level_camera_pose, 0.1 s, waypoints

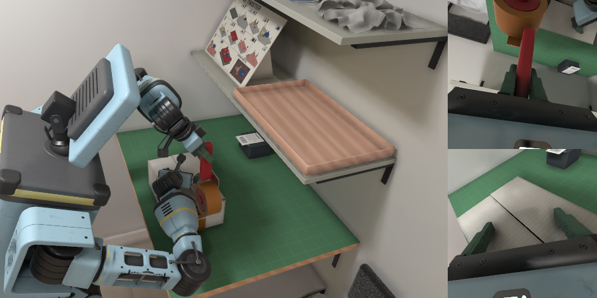R -90 901 1100, 17 46 87, 98 -1 -19, 110. L 0 675 915, 57 79 23, -42 5 91, 22. Base. Camera 1861, 4 58 82, 100 -7 0
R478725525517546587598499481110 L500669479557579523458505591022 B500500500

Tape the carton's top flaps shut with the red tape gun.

R478727525516547587598499482110 L499663481556579526458500591000
